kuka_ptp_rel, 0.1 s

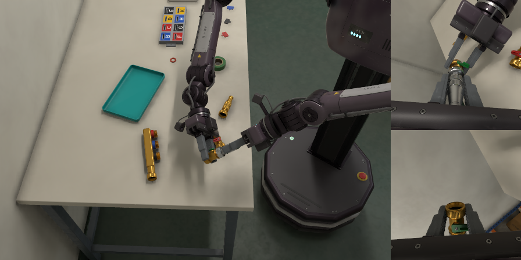R joints 32 67 -67 91 11 28 8, 577 -230 930, 66 73 -16, -52 30 -80, 31. L joints 107 -1 -129 95 -12 -25 -102, 538 -186 973, 55 -59 -59, -75 -3 -66, 24. Torso joints 754. Camera 1038 111 1902, -44 -37 -82, -60 80 -4

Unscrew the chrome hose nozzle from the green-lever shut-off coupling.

R: PTP_REL {A1 0.04, A2 -0.04, A3 0.00, A4 0.00, A5 -0.07, A6 -0.05, A7 -0.02}
R: GRIP(0.2)
L: PTP_REL {A1 -3.27, A2 2.50, A3 3.65, A4 -0.26, A5 -2.03, A6 -0.64, A7 7.30}
L: GRIP(0.4)
